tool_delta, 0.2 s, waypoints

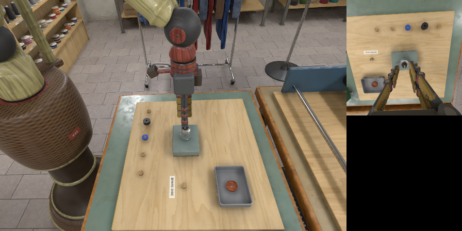R 8 479 471, 0 100 0, 2 0 100, 31. Camera 623, -4 71 71, 100 6 0

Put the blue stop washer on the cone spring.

R520503486499500500503
